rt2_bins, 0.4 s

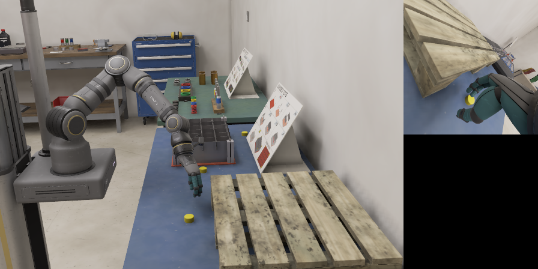R 468 -134 852, 0 0 -100, 29 -96 1, 38, tips 13 15 105, 20 65 105, 6 65 106. Base. Camera 458 -1344 1444, 3 95 -32, 100 -5 -3

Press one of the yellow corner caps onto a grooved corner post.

0 110 87 136 128 128 128 109 128 128 128 128 128 128 128 128 128 128 128 128
